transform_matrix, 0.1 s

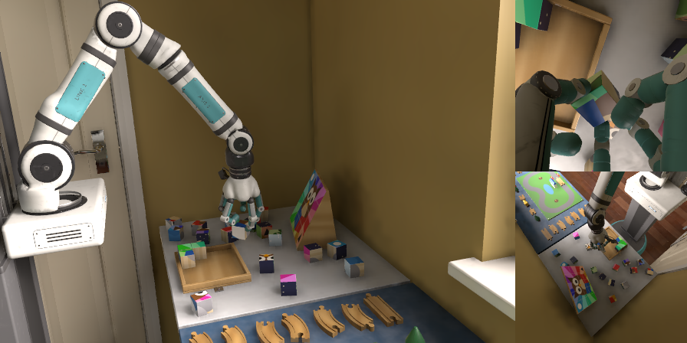R 529 78 122, 0 13 -99, 82 -57 -8, 37, tips 0 -31 147, 26 -8 108, 13 20 147, -13 20 147, -25 -8 108. Base. Camera 258 -1185 631, 24 93 -27, 96 -26 -6
matrix: 0.577 0.817 0.003 0.529 0.809 -0.572 0.135 0.078 0.112 -0.075 -0.991 0.122; gripper: 0.037; thumb: 0.000 -0.031 0.147; index: 0.026 -0.008 0.108; middle: 0.013 0.020 0.147; ring: -0.013 0.020 0.147; little: -0.025 -0.008 0.108
base: 0.000 0.000 0.000

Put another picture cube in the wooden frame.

matrix: 0.859 0.511 -0.006 0.484 0.497 -0.833 0.243 0.082 0.120 -0.212 -0.970 0.122; gripper: 0.022; thumb: 0.000 -0.018 0.142; middle: 0.011 0.010 0.144; ring: -0.012 0.011 0.144
